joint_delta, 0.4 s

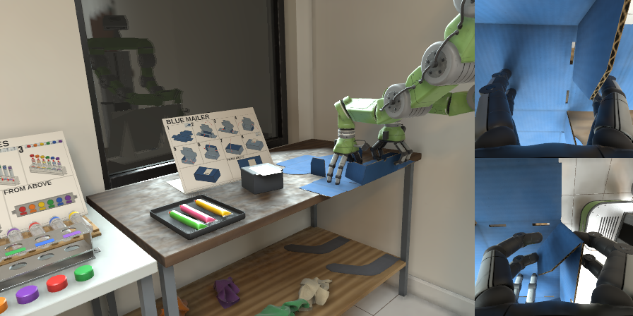R joints 1 -12 59 47 38 -115 -142, 496 -203 34, 1 0 -100, -100 1 -1, 39, tips 18 -23 130, 18 32 131, -18 32 130, -18 -32 131. L joints -24 32 12 43 33 -105 -34, 569 -15 14, 1 0 -100, 1 100 0, 126, tips 18 75 147, 18 -75 146, -18 -75 147, -18 74 147. Torso joints 728. Base. Camera -193 1085 426, 77 -59 -24, -62 -78 -7

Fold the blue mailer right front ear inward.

R497494506502504493506489t500505497i500487495m500487495r500514495 L499507476485482538483493t499488504i500510504m500504502r500496502 T499 B500500500
